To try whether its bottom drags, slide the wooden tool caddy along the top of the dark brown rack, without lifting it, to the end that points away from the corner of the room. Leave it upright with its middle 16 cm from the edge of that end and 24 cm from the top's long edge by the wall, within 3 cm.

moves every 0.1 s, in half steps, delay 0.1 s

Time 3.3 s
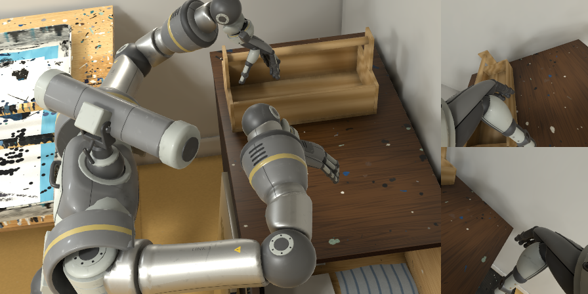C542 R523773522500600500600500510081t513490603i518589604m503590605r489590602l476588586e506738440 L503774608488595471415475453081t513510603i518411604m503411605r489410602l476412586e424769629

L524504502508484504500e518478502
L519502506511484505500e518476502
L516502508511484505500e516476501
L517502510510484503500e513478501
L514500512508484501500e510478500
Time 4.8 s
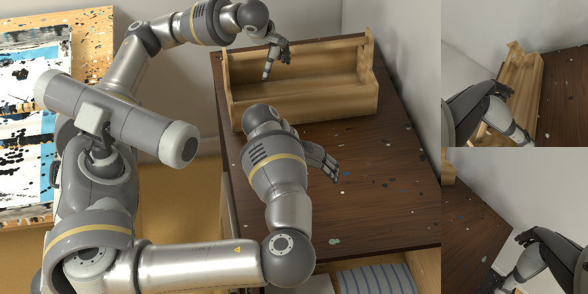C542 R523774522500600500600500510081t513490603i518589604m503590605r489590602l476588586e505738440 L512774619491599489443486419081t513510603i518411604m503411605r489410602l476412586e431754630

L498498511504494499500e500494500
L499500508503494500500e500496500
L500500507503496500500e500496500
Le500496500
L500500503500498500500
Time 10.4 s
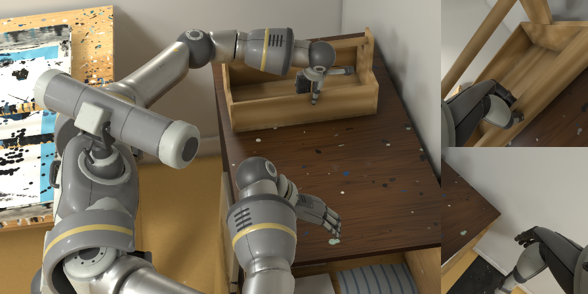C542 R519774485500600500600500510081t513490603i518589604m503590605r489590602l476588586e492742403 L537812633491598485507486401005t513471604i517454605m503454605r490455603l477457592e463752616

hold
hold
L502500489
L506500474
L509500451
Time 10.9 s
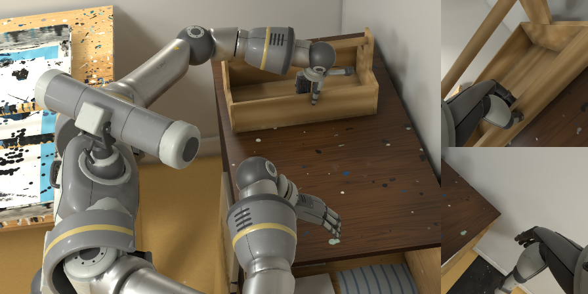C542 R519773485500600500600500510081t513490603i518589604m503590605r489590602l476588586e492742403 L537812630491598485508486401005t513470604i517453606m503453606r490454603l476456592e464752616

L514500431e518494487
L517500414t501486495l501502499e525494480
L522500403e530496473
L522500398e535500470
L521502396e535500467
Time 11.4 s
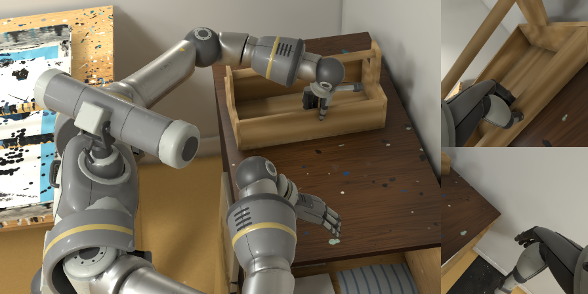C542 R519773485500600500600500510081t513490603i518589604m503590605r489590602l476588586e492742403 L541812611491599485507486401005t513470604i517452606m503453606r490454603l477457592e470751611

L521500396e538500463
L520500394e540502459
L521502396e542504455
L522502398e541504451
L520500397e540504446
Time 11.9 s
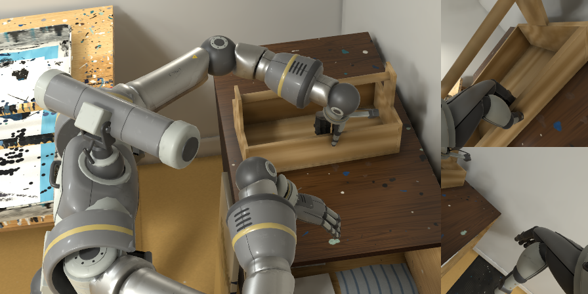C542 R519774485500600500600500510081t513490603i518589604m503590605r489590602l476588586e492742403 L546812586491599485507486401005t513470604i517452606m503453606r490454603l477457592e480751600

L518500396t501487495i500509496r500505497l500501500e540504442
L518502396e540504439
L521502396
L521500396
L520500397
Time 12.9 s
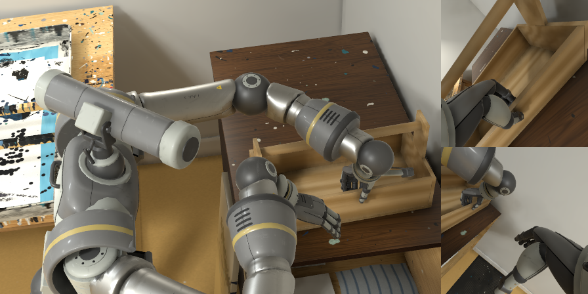C542 R519774485500600500600500510081t513490603i518589604m503590605r489590602l476588586e492742403 L556812538491599485507486401005t513470604i517452605m503453606r489455602l476457592e496754565

L507500458
L502500476t500488496r501504498
hold
hold
hold
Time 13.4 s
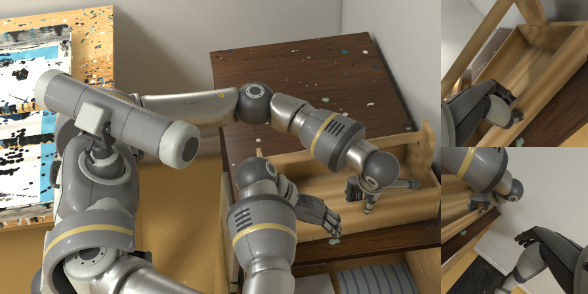C542 R519774485500600500600500510081t513490603i518589604m503590605r489590602l476588586e492742403 L556813533491598485507486401005t513470604i517452605m503453606r489455602l477457592e497754560

Lt500490497i500506498m500503499r501502499
Lt500496499i500502500m500501500r500501500
Lt500500499i500499500m500499500r500499500l500499500
Lt500501500
Li500499500m500499500r500499500l500498500
Lt500501500i500499500m500499500r500499500l500498500
Lt500503500i500497500m500497500r500497500l500496500
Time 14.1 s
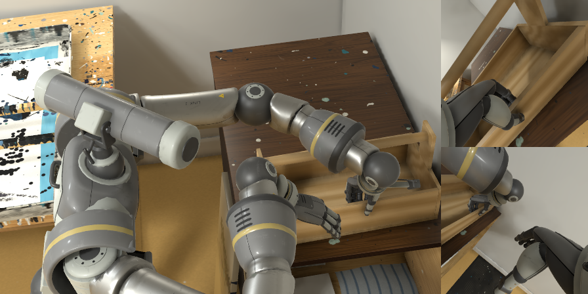C542 R519774485500600500600500510081t513490603i518589604m503590605r489590602l476588586e492742403 L556813532491598485507485401009t513472604i517450606m503451606r489453602l477455592e497754560

Lt500505500i500495500m500493500r500493500l500494500
Lt500504500r500492500l500492500
Lt500502500
Ll500493500
Lm500500499
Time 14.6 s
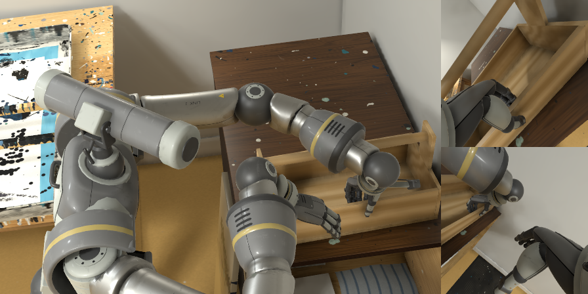C542 R519774485500600500600500510081t513490603i518589604m503590605r489590602l476588586e492742403 L556813532491598485507485401019t513477604i517446606m503445606r489445602l477446592e497754560

L500498500t500501500i500499500m500499499r500499500l500496500
L500482500t500504500i500495500m500496500r500495500l500495500
L500462500t500507500i500492500m500492500r500492500l500492500
L498438497t500510500i500490500m500490500r500490500l500490500
L497424492t500511500i500489500m500489500r500489500l500491500
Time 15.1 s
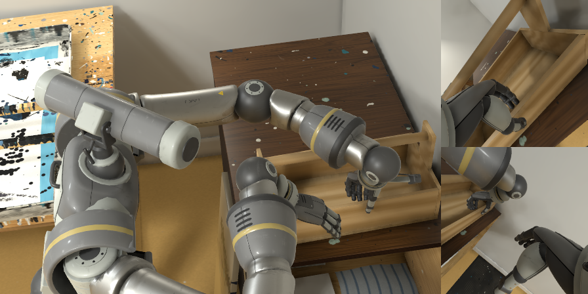C542 R519774485500600500600500510081t513490603i518589604m503590605r489590602l476588586e492742403 L556805532491598485507485401033t513483604i517438606m503437605r489437602l477435592e497751561

L491412484t500512500i500489500m500489500r500489500l500490499e496436495
L485412476t500510500i500490500m500491500r500490500e493420487
L482422468e490428483
L479440464l500498500e490444480
L481462470e493462483
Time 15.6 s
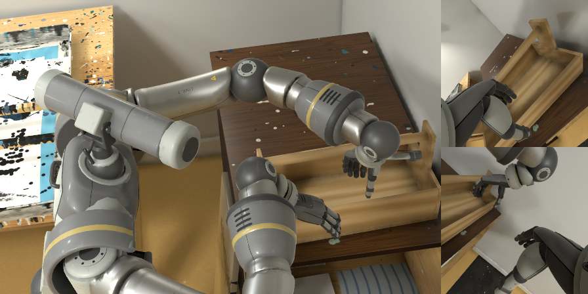C542 R519773485500600500600500510081t513490603i518589604m503590605r489590602l476588586e492742403 L552784525491598485507486401059t513496604i518425606m503425605r489424602l477425591e495734557

L486478478e493474487
L493490487l500499500
hold
hold
hold
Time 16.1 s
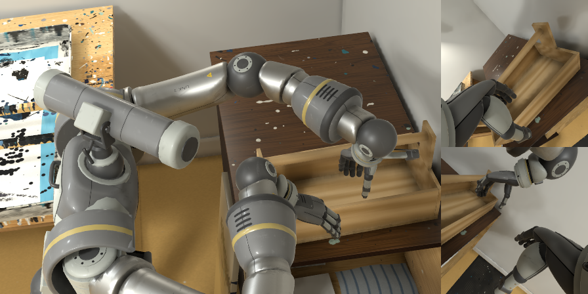C542 R519774485500600500600500510081t513490603i518589604m503590605r489590602l476588586e492742403 L551781522491598485507486401060t513497604i518424606m503425605r489424602l477423591e495730555

hold
hold
hold
hold
hold
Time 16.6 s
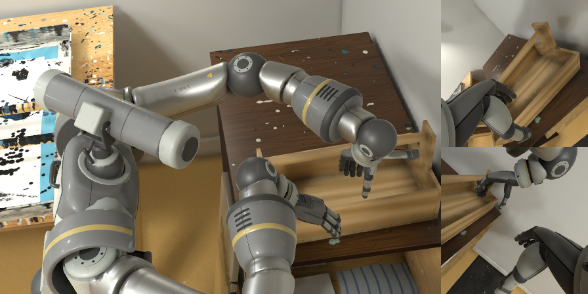C542 R519774485500600500600500510081t513490603i518589604m503590605r489590602l476588586e492742403 L551781522491598485507486401060t513497604i518424606m503425605r489424602l477423591e495730555

hold
hold
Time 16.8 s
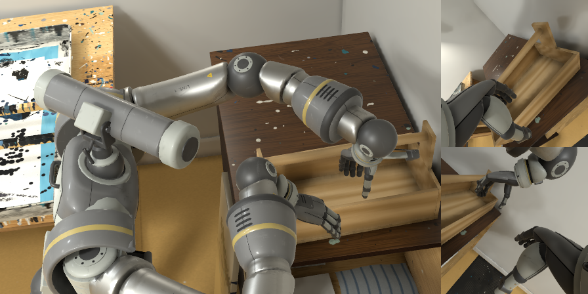C542 R519774485500600500600500510081t513490603i518589604m503590605r489590602l476588586e492742403 L550781522491598485507486401060t513497604i518424606m503425605r489424602l477423591e495730555

hold
hold
hold
hold
hold
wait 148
done
